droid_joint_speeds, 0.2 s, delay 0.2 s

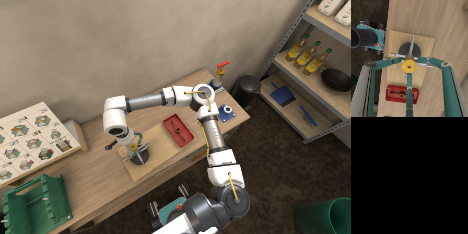R joints 106 22 -88 98 -81 94 -88, 467 35 177, 0 0 -100, 97 -25 0, 52, tips 0 -33 200, 28 17 200, -28 16 200. Torso joints 264. Camera 134 -36 1000, 41 -23 -88, -48 -88 0

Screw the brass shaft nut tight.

[-0.03, 0.01, 0.03, 0.00, -0.02, 0.01, -1.09, 0.78, 0.000, 0.045, 0.000, -0.040, -0.025, 0.000, 0.036, -0.020, 0.000, 0.002]
